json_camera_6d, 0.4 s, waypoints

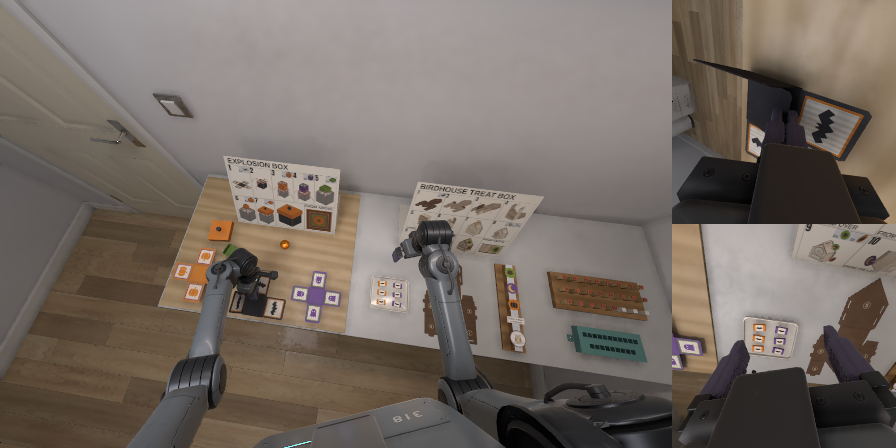R 247 101 806, 0 36 93, 98 -19 7, 94. L -309 268 917, -7 72 70, 14 -68 72, 7. Base. Camera 990, 0 -36 -93
{"right": {"position": [0.247, 0.101, 0.806], "rotation": [-0.203, -0.913, 0.355, 0.979, -0.189, 0.073], "gripper": 0.094}, "left": {"position": [-0.309, 0.268, 0.917], "rotation": [-0.988, -0.146, 0.054, 0.140, -0.683, 0.716], "gripper": 0.007}, "base": [0.000, 0.000, 0.000]}

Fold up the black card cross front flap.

{"right": {"position": [0.247, 0.102, 0.806], "rotation": [-0.202, -0.913, 0.355, 0.979, -0.189, 0.073], "gripper": 0.094}, "left": {"position": [-0.308, 0.271, 0.922], "rotation": [-0.989, -0.138, 0.051, 0.133, -0.694, 0.708], "gripper": 0.006}, "base": [0.000, 0.000, 0.000]}
